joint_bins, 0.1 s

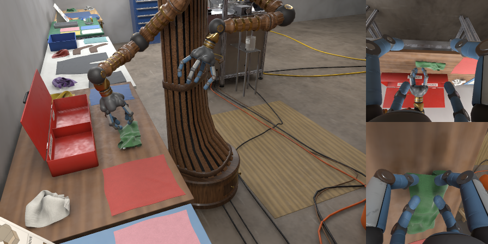R joints -1 -50 81 96 62 -98 -85, -154 -635 894, 19 23 -95, 97 10 21, 52, tips 0 -36 178, 34 0 177, 0 35 177, -36 0 177. L joints -19 68 -99 112 63 -62 -39, 121 -369 1071, -29 -38 -88, 94 6 -33, 129, tips 0 75 179, 74 0 179, 0 -74 179, -74 0 179. Torso joints 532. Base. Camera 715 -1546 1599, -42 75 -51, 88 47 -3

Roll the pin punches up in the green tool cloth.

128 129 127 126 127 129 127 54 128 132 126 123 128 125 128 123 125 133 128 125 128 128 128 128 128 128 128 170 128 128 128 128 128 128 128 128 128 128 128 128 128 128 128 128
